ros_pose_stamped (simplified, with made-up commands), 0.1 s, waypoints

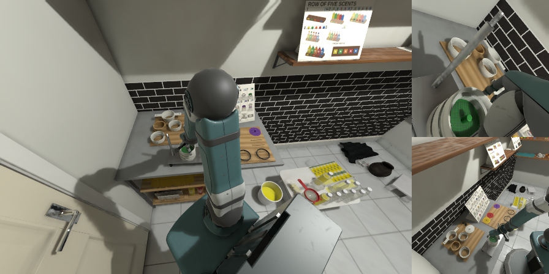R 463 -108 939, 0 -5 -100, 98 -22 1, 67, tips 15 -9 124, 15 101 125, 6 45 63. Base. Head -39 49. Camera 0 123 1598, 51 -42 -75, -63 -77 0
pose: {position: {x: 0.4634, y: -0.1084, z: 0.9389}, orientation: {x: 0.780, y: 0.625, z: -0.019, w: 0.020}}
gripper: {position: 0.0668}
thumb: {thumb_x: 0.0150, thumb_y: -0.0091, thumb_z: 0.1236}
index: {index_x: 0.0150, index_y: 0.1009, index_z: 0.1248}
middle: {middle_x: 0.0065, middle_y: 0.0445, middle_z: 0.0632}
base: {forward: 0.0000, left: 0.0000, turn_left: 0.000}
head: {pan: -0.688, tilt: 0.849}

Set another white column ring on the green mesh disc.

pose: {position: {x: 0.4634, y: -0.1084, z: 0.9387}, orientation: {x: 0.777, y: 0.629, z: -0.022, w: 0.020}}
gripper: {position: 0.0715}
thumb: {thumb_x: 0.0151, thumb_y: -0.0143, thumb_z: 0.1224}
index: {index_x: 0.0150, index_y: 0.1063, index_z: 0.1235}
middle: {middle_x: 0.0065, middle_y: 0.0441, middle_z: 0.0647}
base: {forward: 0.0007, left: 0.0000, turn_left: 0.000}
head: {pan: -0.679, tilt: 0.851}
